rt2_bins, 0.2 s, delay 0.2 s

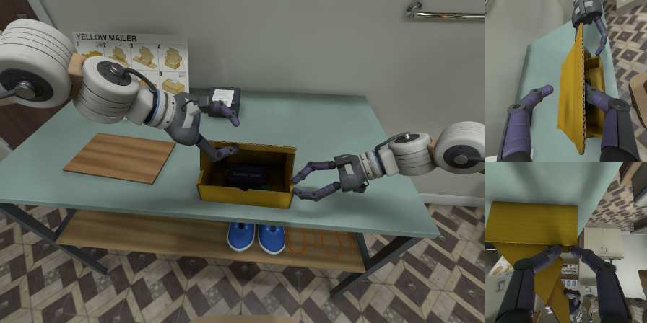R 424 -135 88, 10 82 -56, -99 11 -1, 13, tips 0 -14 146, 0 15 147. L 457 18 220, 34 -71 -62, -87 2 -50, 42, tips 0 30 146, 0 -29 147. Base. Head 0 47. Camera 105 -1 519, 68 0 -73, 0 -100 0

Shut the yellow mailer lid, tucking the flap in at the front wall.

0 128 128 128 128 128 128 232 128 128 128 128 128 128 128 128 129 128 128 128 170 128 128 128 128 128 128 128 128 128 128 128
